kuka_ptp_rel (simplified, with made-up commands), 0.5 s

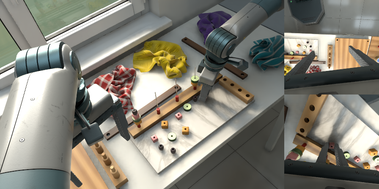R joints 97 33 -99 117 -95 79 -111, 557 -106 33, 15 4 -99, -27 96 0, 24. L joints -22 136 35 105 132 -83 36, 507 348 301, 0 0 -100, 0 100 0, 128. Torso joints 575. Camera 219 409 780, 54 -38 -76, -70 -69 -15

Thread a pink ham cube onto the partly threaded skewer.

R: PTP_REL {A1 -0.13, A2 -0.04, A3 -0.03, A4 -0.18, A5 0.01, A6 -0.01, A7 -0.17}
R: GRIP(18.4)
